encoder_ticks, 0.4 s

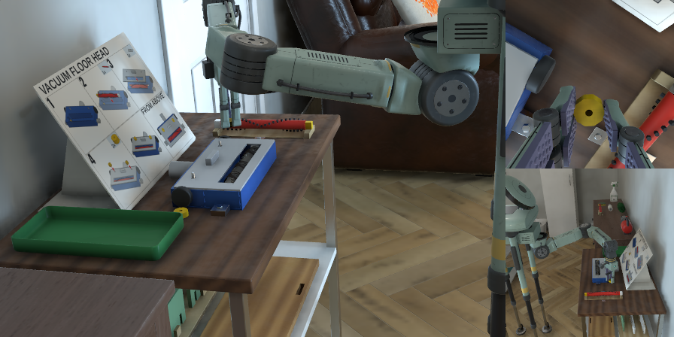R joints -25 103 86 94 -103 -93 -100, 715 -208 72, 0 1 -100, 50 -86 -1, 25. Torso joints 548. Base. Camera 123 1524 696, 28 -88 -38, -96 -27 -8
1765,3220,3026,3116,874,985,911,25,548,0,0,2048

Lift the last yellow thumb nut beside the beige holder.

1765,3169,3056,3134,925,1016,1081,0,549,0,0,2048
